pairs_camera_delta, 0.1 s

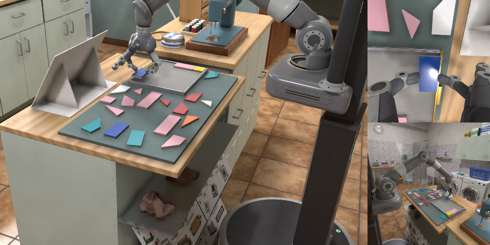R -181 -219 1848, -9 87 49, -93 -25 28, 38, tips 0 -32 158, 30 115 165, 0 30 160, -30 114 166. Base. Camera 756, 5 -88 -48

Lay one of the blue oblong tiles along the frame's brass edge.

position x=+0 y=+6 z=+3 rotation rx=+0.0 ry=-0.1 rz=+0.0 grip=-15 thumb thumb_x=+0 thumb_y=+2 thumb_z=-1 index index_x=+0 index_y=+1 index_z=+0 middle middle_x=+0 middle_y=-4 middle_z=-2 ring ring_x=+0 ring_y=+0 ring_z=+0 | base forward=+0 left=+0 turn_left=+0.0
